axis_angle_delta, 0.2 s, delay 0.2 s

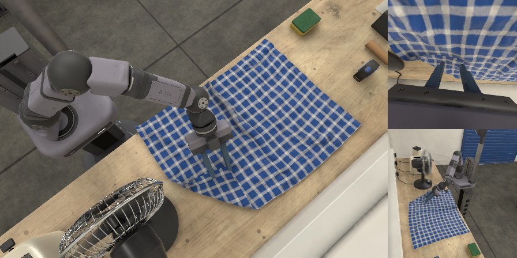R 510 309 33, 64 -16 -75, 24 97 1, 46. Camera 536 183 926, -20 16 -97, 63 78 0

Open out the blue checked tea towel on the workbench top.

position: 0.2 -0.3 -1.5; rotation: 0.03 0.06 -1.00 0.3
